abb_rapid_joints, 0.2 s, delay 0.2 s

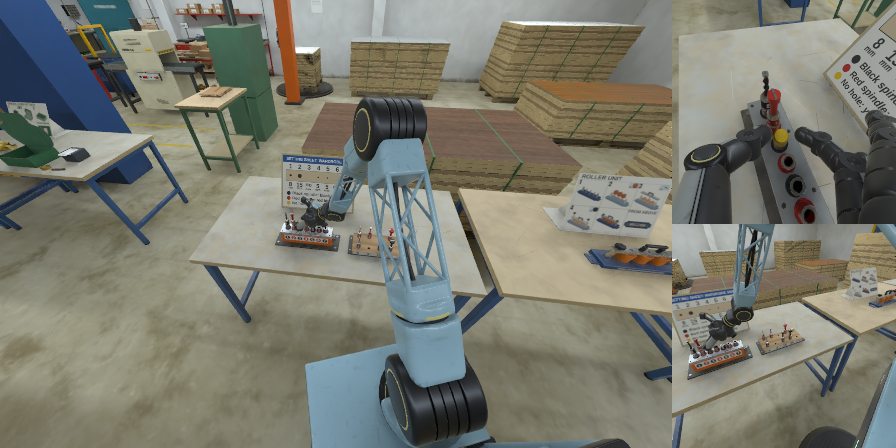R joints 1 44 7 111 -63 -29 113, 819 201 147, 54 53 -65, 73 -68 5, 28, tips 0 -27 175, 30 106 171, 0 24 178, -30 106 171. Torso joints 604. Camera 20 188 907, 69 -14 -71, -20 -98 0
MoveAbsJ [0.8,43.8,7.2,111.0,-62.7,-29.2,112.9], vmax, fine, tool0;
g_MoveTo 27.9;
Set_thumb [0.0,-27.2,174.7];
Set_index [30.3,105.8,171.1];
Set_middle [0.0,24.0,177.9];
Set_ring [-30.3,105.8,171.2];
Set_torso [603.6];

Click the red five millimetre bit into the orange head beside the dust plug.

MoveAbsJ [8.3,42.5,5.7,111.0,-83.7,-34.7,122.0], vmax, fine, tool0;
g_MoveTo 29.2;
Set_thumb [0.0,-27.3,175.9];
Set_index [30.3,123.7,157.3];
Set_middle [0.0,24.7,177.9];
Set_ring [-30.3,120.7,160.2];
